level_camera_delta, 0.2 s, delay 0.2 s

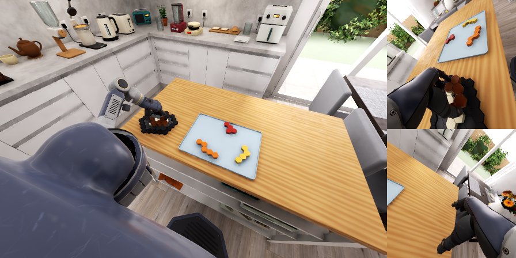R 498 278 159, 0 100 0, 58 0 81, 96, tips 15 -12 123, 21 106 124, 4 106 125, -13 107 122, -28 104 102. L -197 508 496, 2 100 -1, -98 2 -18, 47, tips 15 -5 124, 15 -90 126, 6 -45 63, -10 -42 56, -22 -41 51. Base. Head 35 50. Camera 1435, 0 76 65, 100 0 0

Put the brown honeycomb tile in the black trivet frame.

R500500500 L459517507500511501485t501481499i501518500m500500500r500500500l501500501 B500500500
